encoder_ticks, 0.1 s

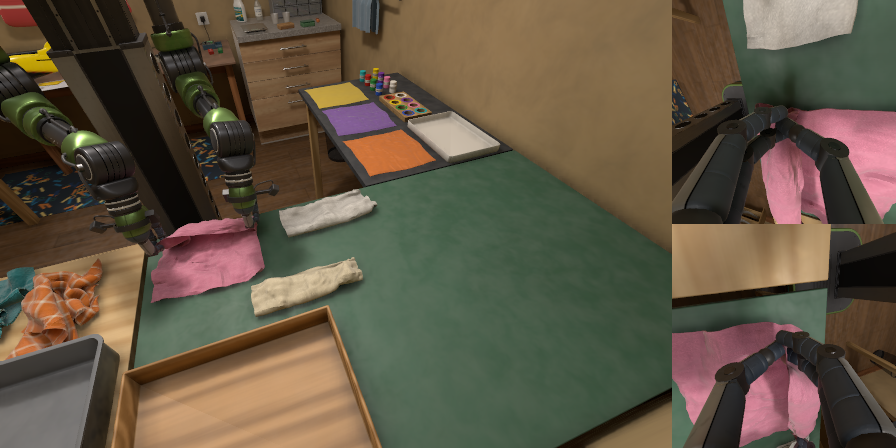R joints -38 16 67 -16 -65 -137, 466 70 55, -28 0 -96, -96 1 28, 0, tips 0 -5 145, 12 0 146, -12 5 148. L joints 14 0 87 13 -66 154, 454 302 49, -28 0 -96, 95 -17 -27, 0, tips 0 0 143, 12 -5 147, -12 2 146. Torso joints 752. Base. Camera 1090 342 600, -68 21 -70, 33 94 -4
1620,2233,2815,1864,1303,484,0,0,-5,145,12,0,146,-12,5,148,2207,2049,3038,2192,1296,3802,0,0,0,143,12,-5,147,-12,2,146,752,0,0,2048

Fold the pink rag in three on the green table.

1632,2251,2766,1873,1334,477,0,0,22,128,12,-20,134,-12,-21,133,2203,2070,2996,2190,1311,3803,0,0,-23,128,12,17,135,-12,21,134,752,0,0,2048
